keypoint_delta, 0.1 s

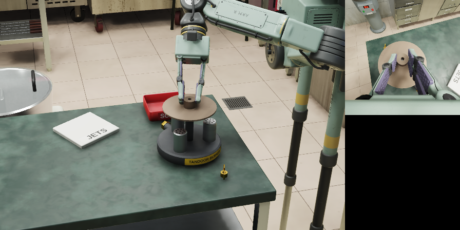R 45 648 1246, -6 69 -72, -100 0 9, 27. Base. Camera 803, 0 49 87, 100 0 0

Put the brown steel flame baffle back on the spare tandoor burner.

R500521500473500502527500498
